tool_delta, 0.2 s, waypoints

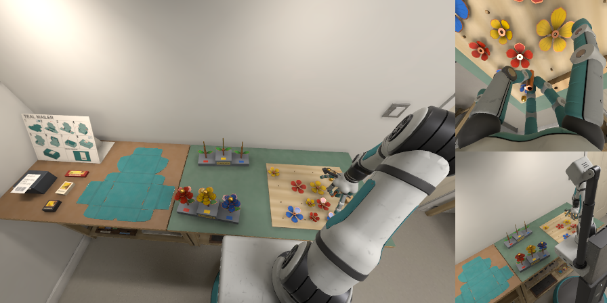R 535 787 389, 0 100 0, 100 0 -1, 8, tips 0 -12 146, 94 -31 143, 7 9 146, -7 10 146, -96 -31 142. Base. Camera 895, 0 76 65, 100 0 0

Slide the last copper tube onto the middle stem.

R525452482500500500492t500505497i500500500m498496498r503497498l502501501 B500500500
